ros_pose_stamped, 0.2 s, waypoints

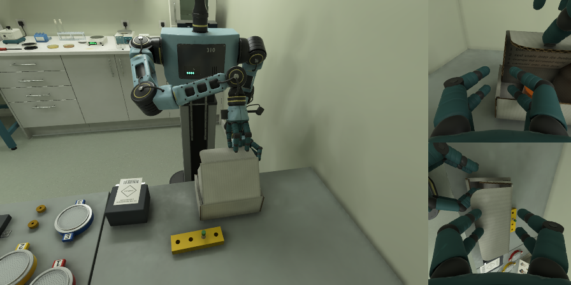R 484 87 1021, 47 1 -88, 88 3 47, 58, tips 19 -37 131, 19 37 131, -19 37 131, -19 -37 131. L 463 152 924, 98 10 -14, 11 -99 4, 31, tips 18 23 131, 19 -24 131, -19 -24 131, -19 22 131. Base. Camera 1041 -94 1469, -78 14 -60, 15 99 4
right_pose: {position: {x: 0.4836, y: 0.0866, z: 1.0209}, orientation: {x: 0.675, y: 0.696, z: 0.174, w: 0.171}}
right_gripper: {position: 0.0576}
right_thumb: {thumb_x: 0.0190, thumb_y: -0.0369, thumb_z: 0.1312}
right_index: {index_x: 0.0186, index_y: 0.0369, index_z: 0.1310}
right_middle: {middle_x: -0.0186, middle_y: 0.0366, middle_z: 0.1310}
right_ring: {ring_x: -0.0186, ring_y: -0.0372, ring_z: 0.1310}
left_pose: {position: {x: 0.4634, y: 0.1516, z: 0.9242}, orientation: {x: -0.753, y: -0.053, z: -0.656, w: 0.022}}
left_gripper: {position: 0.0307}
left_thumb: {thumb_x: 0.0183, thumb_y: 0.0233, thumb_z: 0.1307}
left_index: {index_x: 0.0186, index_y: -0.0236, index_z: 0.1309}
left_middle: {middle_x: -0.0186, middle_y: -0.0242, middle_z: 0.1307}
left_ring: {ring_x: -0.0186, ring_y: 0.0224, ring_z: 0.1307}
base: {forward: 0.0000, left: 0.0000, turn_left: 0.000}

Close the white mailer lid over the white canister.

right_pose: {position: {x: 0.4844, y: 0.0870, z: 1.0201}, orientation: {x: 0.675, y: 0.696, z: 0.174, w: 0.171}}
right_gripper: {position: 0.0579}
right_thumb: {thumb_x: 0.0189, thumb_y: -0.0364, thumb_z: 0.1312}
right_index: {index_x: 0.0186, index_y: 0.0375, index_z: 0.1306}
right_middle: {middle_x: -0.0186, middle_y: 0.0373, middle_z: 0.1306}
right_ring: {ring_x: -0.0186, ring_y: -0.0374, ring_z: 0.1310}
left_pose: {position: {x: 0.4810, y: 0.2082, z: 0.9167}, orientation: {x: -0.876, y: -0.173, z: -0.448, w: -0.039}}
left_gripper: {position: 0.0364}
left_thumb: {thumb_x: 0.0183, thumb_y: 0.0262, thumb_z: 0.1305}
left_index: {index_x: 0.0186, index_y: -0.0263, index_z: 0.1308}
left_middle: {middle_x: -0.0186, middle_y: -0.0268, middle_z: 0.1311}
left_ring: {ring_x: -0.0186, ring_y: 0.0263, ring_z: 0.1305}
base: {forward: -0.0001, left: 0.0000, turn_left: 0.000}
